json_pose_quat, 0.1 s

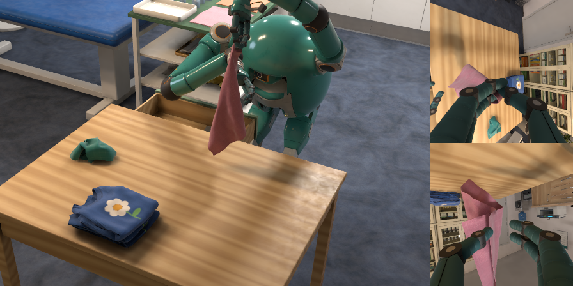R 537 43 960, 83 50 -23, -51 86 2, 26, tips 0 -22 146, 12 21 147, -12 21 147. L 630 66 1204, 63 23 -74, 78 -12 62, 0, tips 0 2 144, 12 2 145, -12 -7 148. Base. Camera 2229 759 1978, -76 -36 -55, -44 90 2
{"right": {"position": [0.537, 0.043, 0.960], "rotation": [0.595, -0.203, 0.759, 0.169], "gripper": 0.026, "thumb": [0.000, -0.022, 0.146], "index": [0.012, 0.021, 0.147], "middle": [-0.012, 0.021, 0.147]}, "left": {"position": [0.630, 0.066, 1.204], "rotation": [0.145, 0.675, 0.646, 0.327], "gripper": 0.000, "thumb": [0.000, 0.002, 0.144], "index": [0.012, 0.002, 0.145], "middle": [-0.012, -0.007, 0.148]}, "base": [0.000, 0.000, 0.000]}

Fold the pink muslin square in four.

{"left": {"thumb": [0.000, -0.013, 0.136], "index": [0.012, 0.011, 0.140], "middle": [-0.012, 0.011, 0.139]}}
